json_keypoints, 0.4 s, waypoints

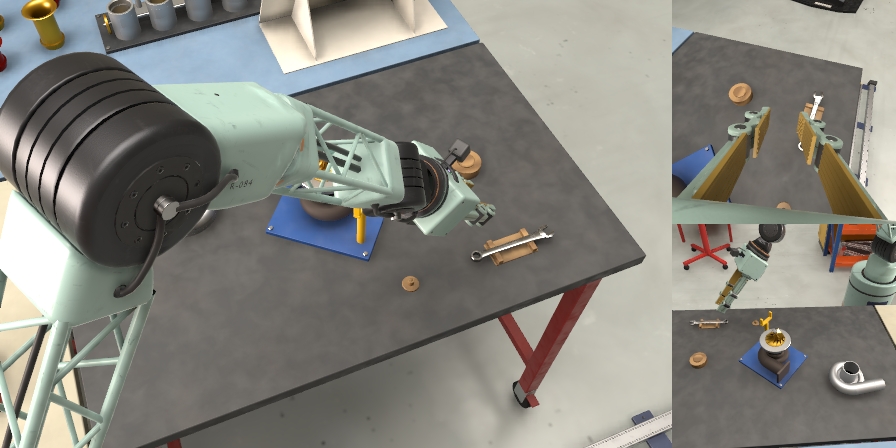R 419 -833 153, 25 -61 -75, -96 -24 -13, 46. Base. Camera -173 -367 1123, 54 -19 -82, -36 -93 -2
{"arm": {"points": [388.2, -760.0, 243.0, 450.4, -825.2, 157.2, 387.0, -841.0, 148.5]}, "base": [0.0, 0.0, 0.000]}

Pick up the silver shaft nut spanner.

{"arm": {"points": [385.7, -778.7, 152.8, 419.1, -867.4, 71.5, 350.2, -866.6, 71.6]}, "base": [0.1, 0.2, 0.000]}
